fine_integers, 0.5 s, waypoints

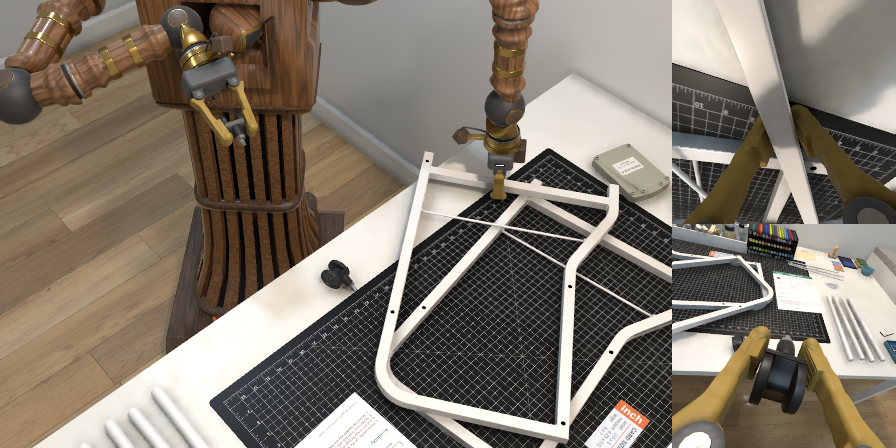R 388 60 1033, 75 52 -40, 57 -82 0, 28. L 242 545 773, 2 12 -99, -99 16 0, 13. Camera 1299 253 1878, -65 -2 -76, -5 100 1
38776,5985,103299,-22733,-7112,-14952,2839,24212,54501,77307,-19755,23152,1212,1332

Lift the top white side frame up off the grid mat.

38769,5934,103312,-22730,-7108,-14953,1853,24340,54407,77365,-19806,23093,1208,0
